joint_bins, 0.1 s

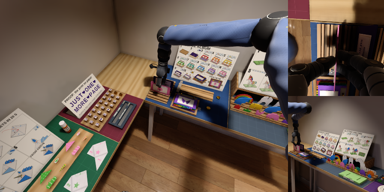R joints 92 18 -110 80 -71 5 171, 861 -50 896, 0 0 -100, 95 -33 0, 0, tips 0 -10 176, 15 10 177, -15 10 177. Torso joints 780. Base. Camera 137 3 1593, 65 6 -75, 9 -100 0

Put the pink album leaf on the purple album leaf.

129 128 129 129 127 128 128 1 128 128 128 128 128 128 128 128 128 128 128 128 128
